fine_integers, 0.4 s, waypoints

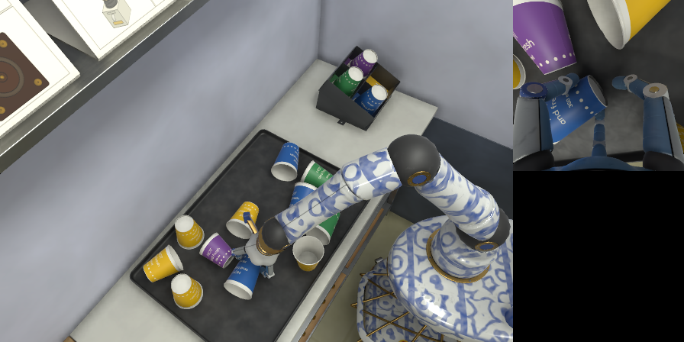R 596 82 41, 31 -11 -95, -94 -20 -28, 59, tips 0 -41 146, 27 16 144, -33 22 146. Base. Camera 439 492 1111, 16 -54 -83, -98 -17 -7
59626,8163,4137,-23066,19078,-4726,5862,0,-4074,14599,2744,1592,14426,-3289,2182,14571,0,0,0

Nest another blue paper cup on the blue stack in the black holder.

55845,2642,10350,-23591,20753,-5925,3959,0,-3447,14540,2662,1586,14539,-2875,1350,14531,3,-3,0
